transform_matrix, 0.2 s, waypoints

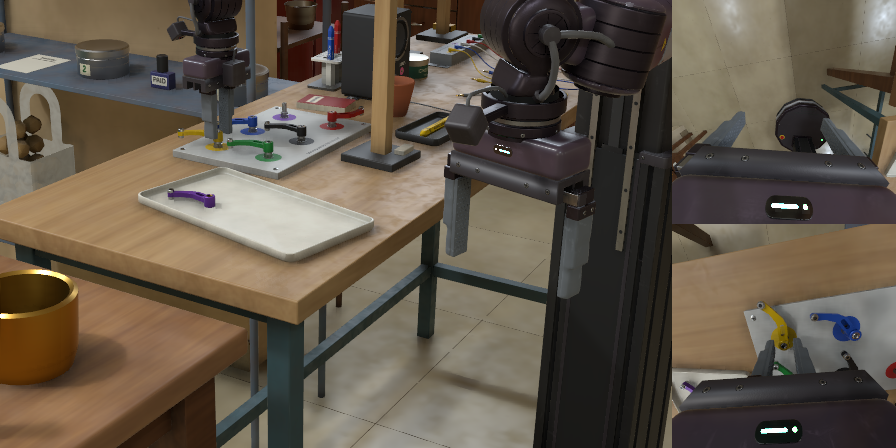R 131 -595 43, 0 0 -100, -98 -18 0, 26. L 473 217 182, 0 0 -100, 0 -100 0, 110. Base. Camera 1220 732 578, -66 -65 -38, -70 71 2
right matrix: 0.180 -0.984 0.001 0.131 -0.984 -0.180 0.004 -0.595 -0.004 -0.002 -1.000 0.043; gripper: 0.026
left matrix: 1.000 0.000 -0.002 0.473 0.000 -1.000 0.001 0.217 -0.002 -0.001 -1.000 0.182; gripper: 0.110
base: 0.000 0.000 0.000

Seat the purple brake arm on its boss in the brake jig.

right matrix: 0.172 -0.985 0.000 0.140 -0.985 -0.172 0.006 -0.587 -0.005 -0.001 -1.000 0.066
left matrix: 1.000 0.000 -0.001 0.472 0.000 -1.000 0.000 0.217 -0.001 0.000 -1.000 0.182
